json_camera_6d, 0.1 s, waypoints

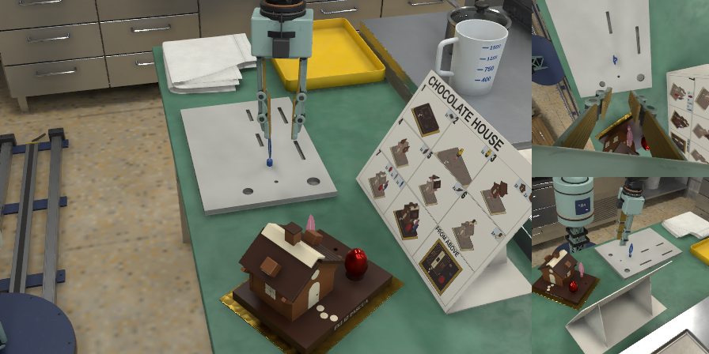R 32 -109 1358, 0 87 49, 100 4 -6, 44. Camera 909, 0 -80 -61
{"arm": {"position": [0.032, -0.109, 1.358], "rotation": [0.075, -0.488, 0.870, 0.997, 0.038, -0.065], "gripper": 0.044}}

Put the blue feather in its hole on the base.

{"arm": {"position": [0.017, -0.135, 1.401], "rotation": [-0.081, -0.495, 0.865, 0.997, -0.050, 0.065], "gripper": 0.044}}
